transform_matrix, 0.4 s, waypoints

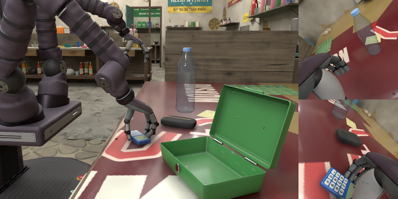R 541 -207 16, 0 0 -100, 83 56 0, 45, tips 16 9 140, 21 69 140, 4 69 140, -13 69 136, -27 66 121. L 459 319 244, 0 0 -100, -99 -17 0, 96, tips 15 13 140, 21 -98 141, 4 -98 140, -12 -98 136, -27 -101 121. Camera 654 -1085 348, -8 97 -22, 100 8 0
right matrix: -0.563 0.826 -0.003 0.541 0.826 0.563 0.000 -0.207 0.001 -0.002 -1.000 0.016; gripper: 0.045; thumb: 0.016 0.009 0.140; index: 0.021 0.069 0.140; middle: 0.004 0.069 0.140; ring: -0.013 0.069 0.136; little: -0.027 0.066 0.121
left matrix: 0.172 -0.985 0.000 0.459 -0.985 -0.172 -0.002 0.319 0.002 0.001 -1.000 0.244; gripper: 0.096; thumb: 0.015 0.013 0.140; index: 0.021 -0.098 0.141; middle: 0.004 -0.098 0.140; ring: -0.012 -0.098 0.136; little: -0.027 -0.101 0.121

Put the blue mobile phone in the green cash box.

right matrix: -0.560 0.829 -0.003 0.542 0.829 0.560 0.000 -0.207 0.002 -0.003 -1.000 0.027; gripper: 0.030; thumb: 0.015 0.019 0.139; index: 0.021 0.063 0.138; middle: 0.004 0.064 0.140; ring: -0.013 0.066 0.135
left index: 0.021 -0.098 0.140; ring: -0.012 -0.099 0.136; little: -0.027 -0.100 0.121
